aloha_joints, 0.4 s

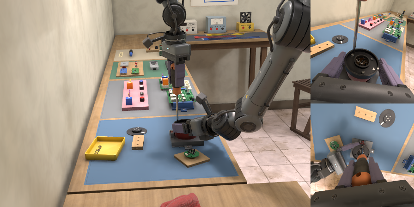R joints 73 3 -109 86 -69 -15 -28, 374 23 208, -1 -1 -100, 36 -93 1, 33. L joints 21 28 -98 62 27 26 -138, 342 30 59, 42 -85 -32, -89 -45 0, 81. Torso joints 669. Base. Camera 505 1176 544, -5 -94 -33, -100 7 -4
[0.364, 0.491, -1.706, 1.081, 0.473, 0.450, -2.408, 0.86, 1.266, 0.058, -1.907, 1.496, -1.211, -0.267, -0.492, 0.35, 0.669, 0.000, 0.000, 0.000]

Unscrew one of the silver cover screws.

[0.365, 0.493, -1.706, 1.084, 0.472, 0.449, -2.407, 0.77, 1.215, 0.092, -1.831, 1.493, -1.250, -0.312, 0.416, 0.21, 0.669, 0.000, 0.000, 0.000]
